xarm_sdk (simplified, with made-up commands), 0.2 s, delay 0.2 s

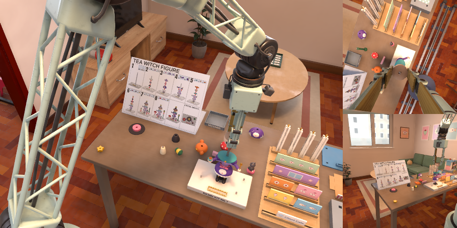R 568 -385 283, 0 0 -100, -98 -22 0, 53. Camera -125 -415 956, 70 27 -66, 38 -92 3
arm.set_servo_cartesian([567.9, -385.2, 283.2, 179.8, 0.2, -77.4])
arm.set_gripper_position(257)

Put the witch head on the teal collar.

arm.set_servo_cartesian([567.8, -385.3, 224.7, 179.8, 0.0, -77.4])
arm.set_gripper_position(240)
